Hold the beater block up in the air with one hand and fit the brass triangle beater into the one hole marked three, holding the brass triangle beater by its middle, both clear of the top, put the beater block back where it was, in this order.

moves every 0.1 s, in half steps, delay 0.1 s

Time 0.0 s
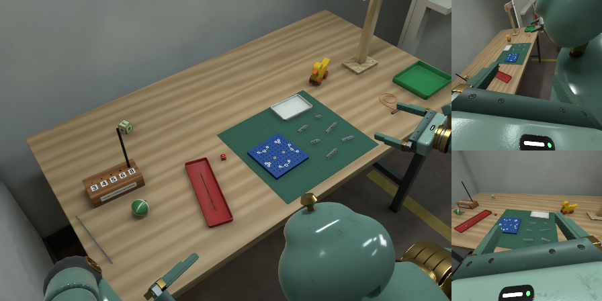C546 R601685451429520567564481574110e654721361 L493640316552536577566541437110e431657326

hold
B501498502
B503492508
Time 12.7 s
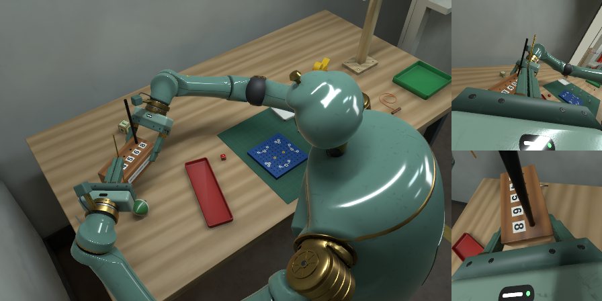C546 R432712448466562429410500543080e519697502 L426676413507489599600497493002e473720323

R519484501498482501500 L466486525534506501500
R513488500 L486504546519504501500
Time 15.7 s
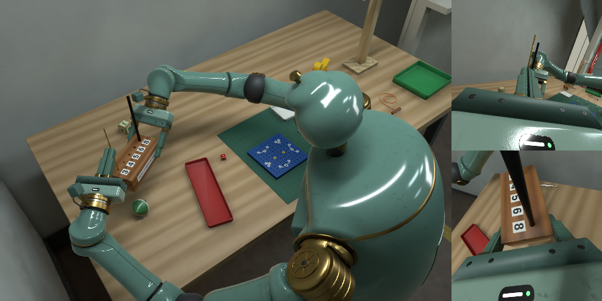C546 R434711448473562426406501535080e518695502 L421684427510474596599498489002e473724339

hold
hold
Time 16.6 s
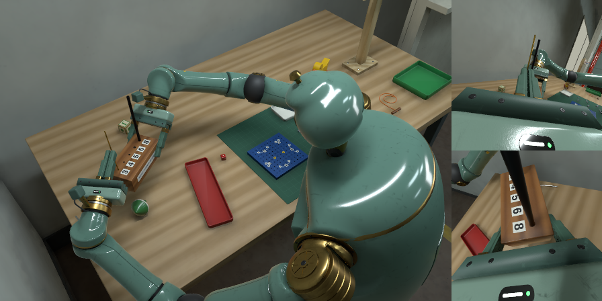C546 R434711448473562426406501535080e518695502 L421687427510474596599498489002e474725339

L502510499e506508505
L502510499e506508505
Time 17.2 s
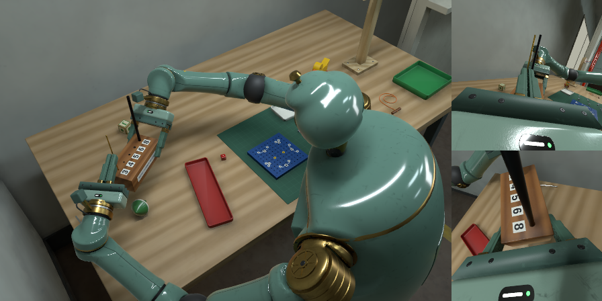C546 R434711448473562426406501535080e518695502 L421690427510474596599498489002e475726340

L502508499
L504510499
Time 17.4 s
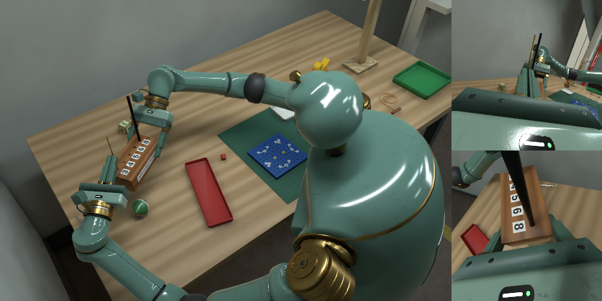C546 R434711448473562426406501535080e518695502 L421691427510474596599498489002e475727340

L504510499
L502508499
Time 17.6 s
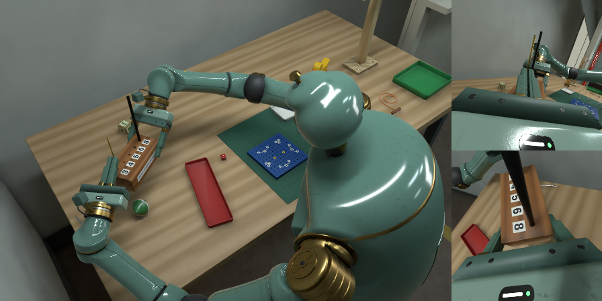C546 R434711448473562426406501535080e518695502 L421692427510474596599498489002e476727340

L502506499
L502504499
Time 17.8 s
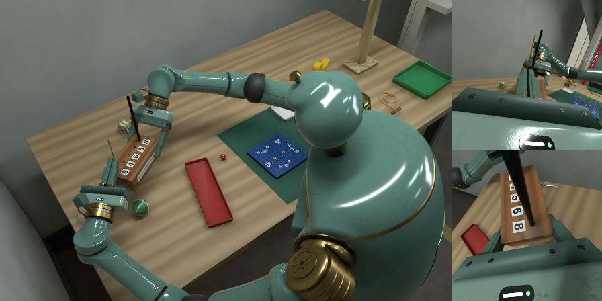C546 R434711448473562426406501535080e518695502 L421693427510474596599499489002e476727340

L502504499
L502504499
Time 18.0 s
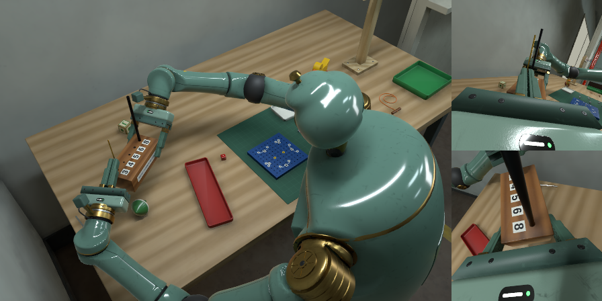C546 R434711448473562426406501535080e518695502 L421694427510474596599498489002e476728340

hold
hold
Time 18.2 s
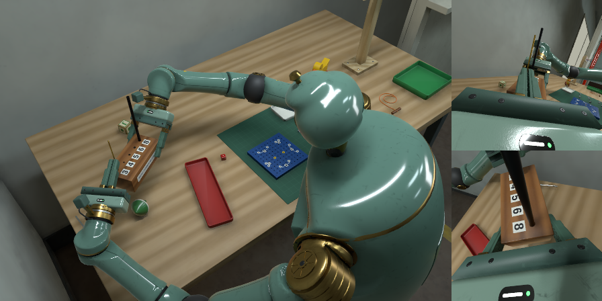C546 R434711448473562426406501535080e518695502 L421694427510474596599498489002e476728340

hold
L502498499500500500538
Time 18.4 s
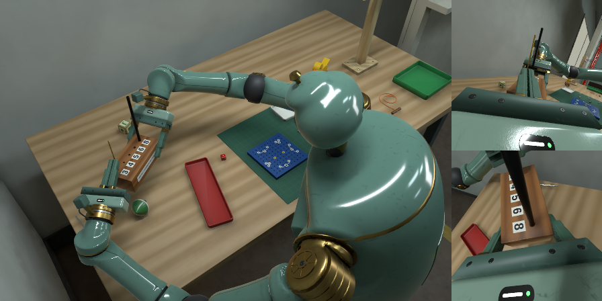C546 R434711448473562426406501535080e518695502 L421694427510474596599498489002e476728340

hold
hold
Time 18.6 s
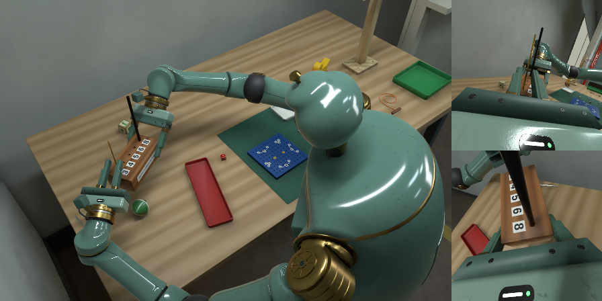C546 R434711448473562426406501535080e518695502 L421694427510474596599498489040e476728340

hold
L501500489
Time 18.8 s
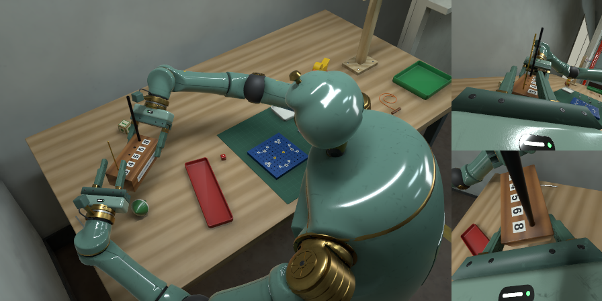C546 R434711448473562426406501535080e518695502 L421694427510474596599498489040e476728340

L500506471
R498500499498506501500 L498500457
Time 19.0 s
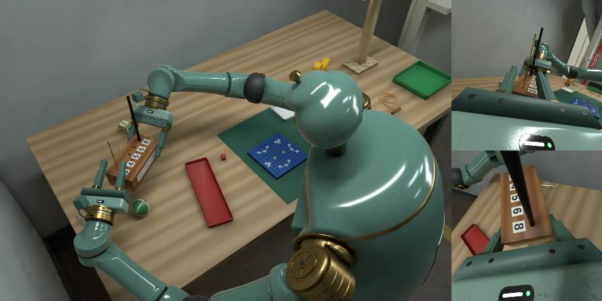C546 R434711448473562426406501535080e518695502 L421695425510474596599498489040e476728338

R487508498499518502500 L497486455
R479516498499526502500 L498474465
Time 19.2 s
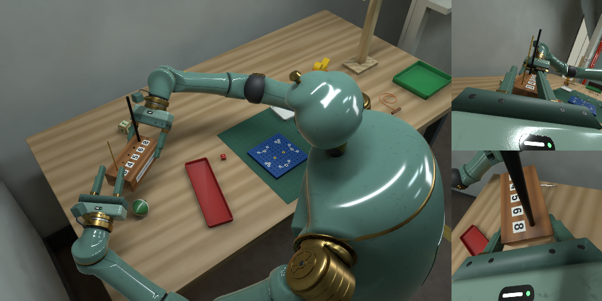C546 R432712448468562428409500541080e519696502 L420694420510474596599498489040e477728335

R476518497498528501500 L501468481
R476518497498530501500 L502472491
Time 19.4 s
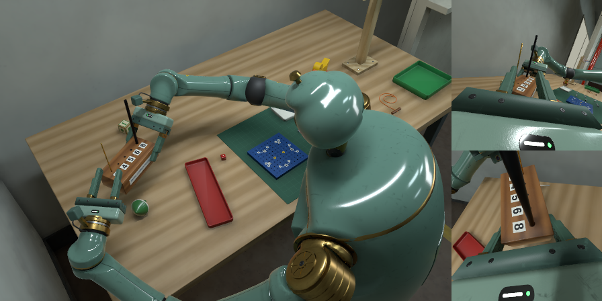C546 R430715448461562432413501550080e519699502 L420691417510474596599498489040e476727333

R478518496499530502500
R479518498499530502500
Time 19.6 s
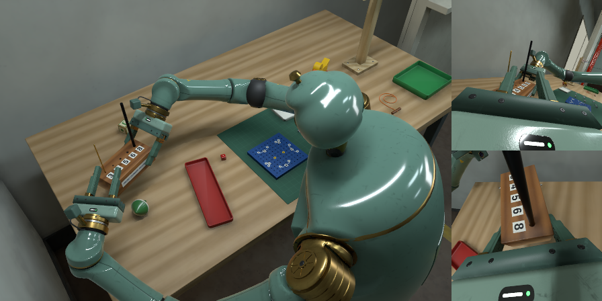C546 R427717447453562437420500560080e520701502 L420690417510474596599498489040e475727333

R479518498497528503500
R479520498499528502500
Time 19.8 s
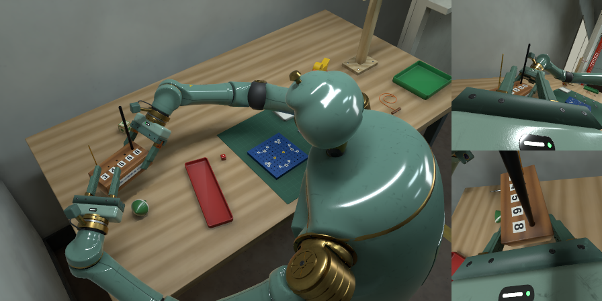C546 R424719447447561442427500568080e520703502 L420690417510474596599498489040e475727333

R479522498499530502500
R479528498499530502500 L504496499
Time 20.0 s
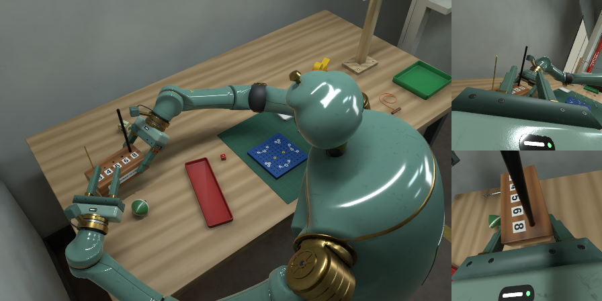C546 R422722447440561449435500576080e521705501 L420690417510474596599498489040e475727333

R479534498499528502500e499530482
R485542498499522502500
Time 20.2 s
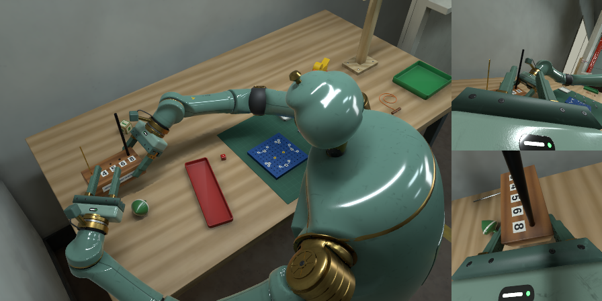C546 R419726447435561455443500582080e520708499 L420689417510474596599498489040e476727333

R494544500499512502500
R498540501
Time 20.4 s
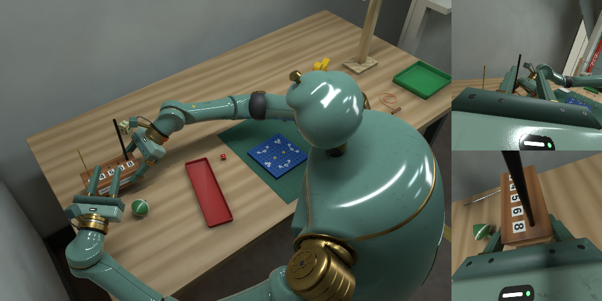C546 R418731446433561458448501585080e521711497 L420689417510474596599498489040e476727333

R500532500501502502500 L502498499
R502520499
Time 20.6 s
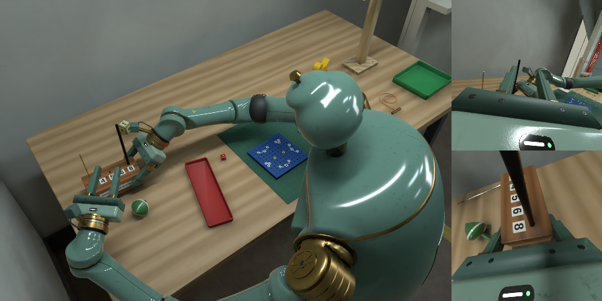C546 R418735447432561459448500586080e521713497 L420689417510474596599498489040e476727333

R504512499
R502504499
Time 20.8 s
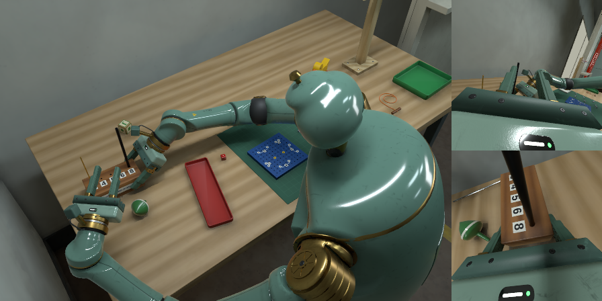C546 R418737446432561459448500586080e522714496 L420689417510474596599498489040e476727333

hold
hold
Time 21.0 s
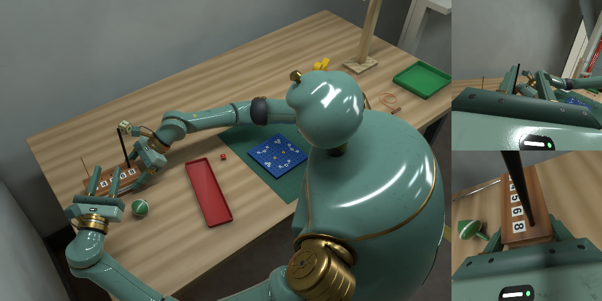C546 R418737446432561459448500586080e522714496 L420689417510474596599498489040e476727333

hold
R502500499500500500530
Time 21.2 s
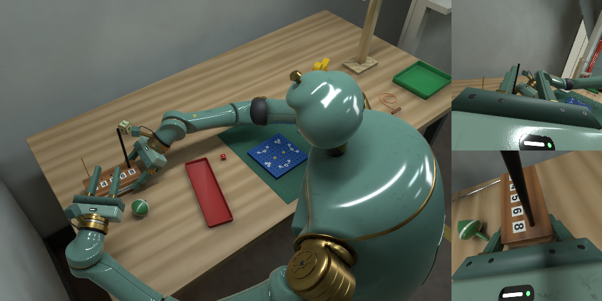C546 R418737446432561459448500586080e522714496 L420689417510474596599498489040e476727333

hold
hold
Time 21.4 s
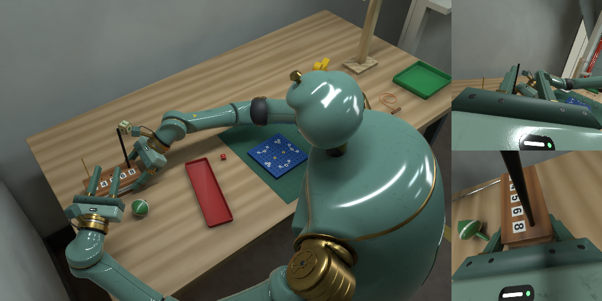C546 R418737446432561459448500586109e522714496 L420689417510474596599498489040e476727333

hold
R507494504
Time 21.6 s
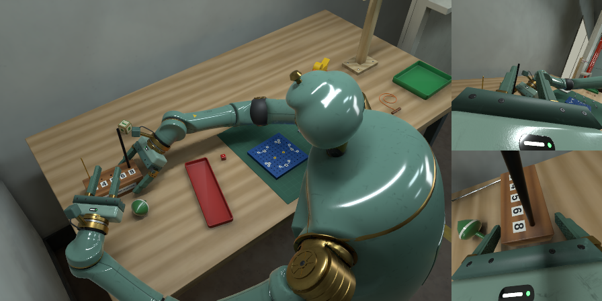C546 R418738446432561459448500586110e522714496 L420689417510474596599498489040e476727333

R519484509
R532470518
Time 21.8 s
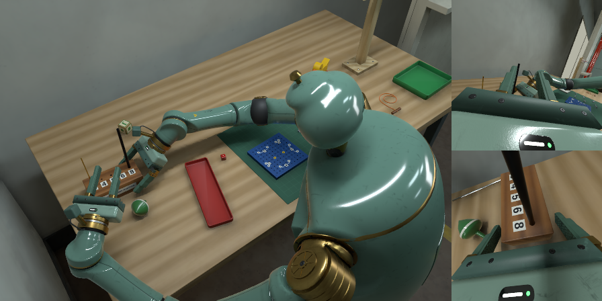C546 R420736447432561459449500586110e523714498 L420689417510474596599498489040e476727333

R542458523
R547446526
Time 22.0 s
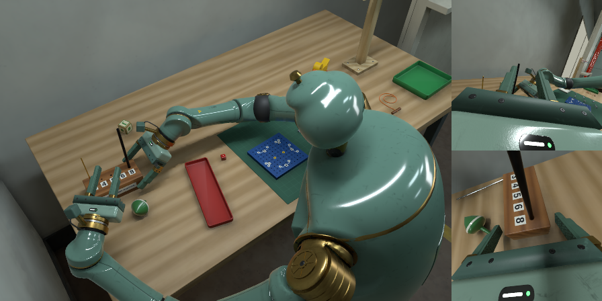C546 R424732450432561459449500586110e526713502 L420689417510474596599498489040e476727333

R547436526
R542430523
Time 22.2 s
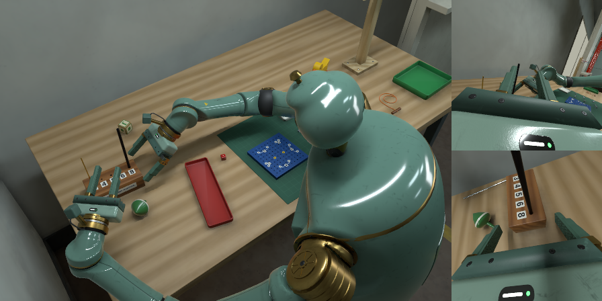C546 R429726453432561459449500586110e529710507 L420689417510474596599498489040e476727333

R535434519
R527442513
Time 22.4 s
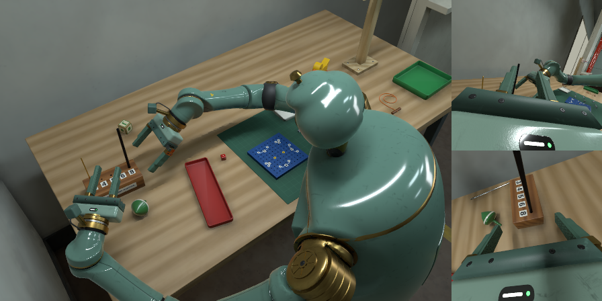C546 R432719455432561459449500586110e531707510 L420689417510474596599498489040e476727333

R519454509
R512468507
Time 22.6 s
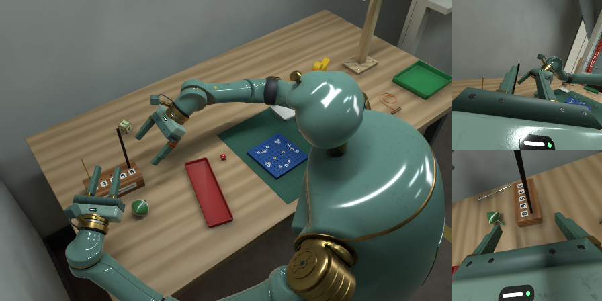C546 R434714456432561459449500586110e532704512 L420689417510474596599498489040e476727333

R507486502
hold
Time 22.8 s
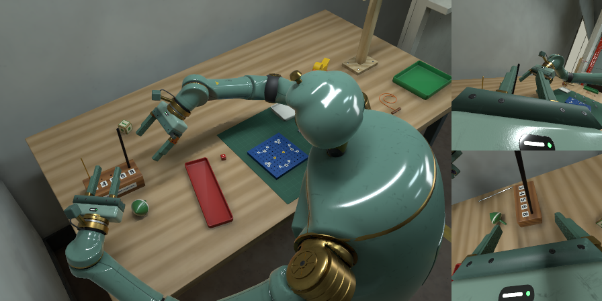C546 R435712457432561459449500586110e532704512 L420689417510474596599498489040e476727333

hold
hold
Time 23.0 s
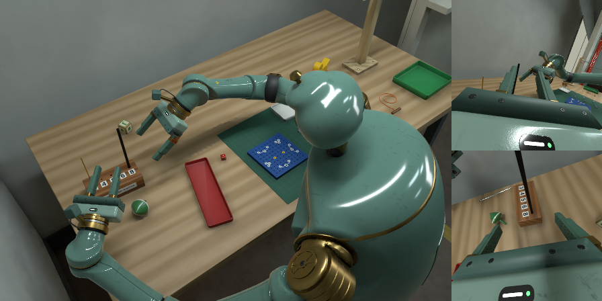C546 R435712457432561459448500586110e532704512 L420689417510474596599498489040e476727333

hold
hold
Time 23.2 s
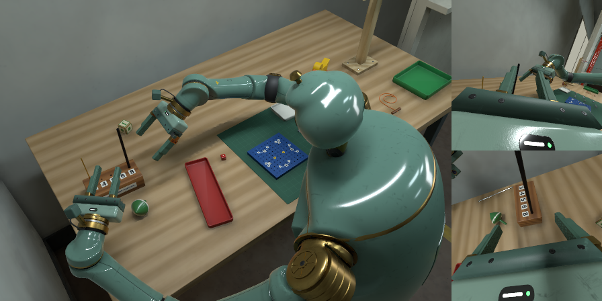C546 R435712457432561459448500586110e532704512 L420689417510474596599498489040e476727333

hold
hold
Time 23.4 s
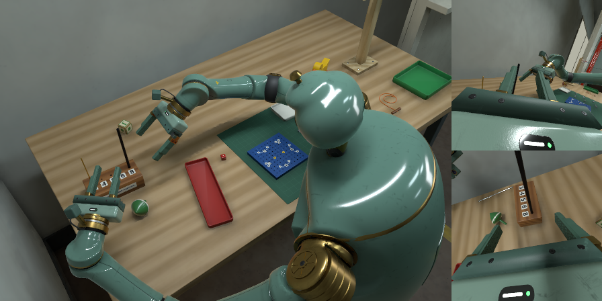C546 R435712457432561459448500586110e532704512 L420689417510474596599498489040e476727333

hold
hold
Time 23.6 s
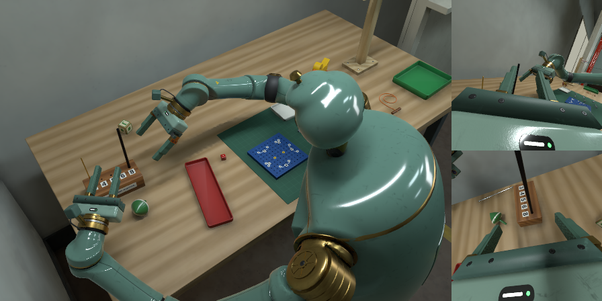C546 R435712457432561459448500586110e532704512 L420689417510474596599498489040e476727333

done
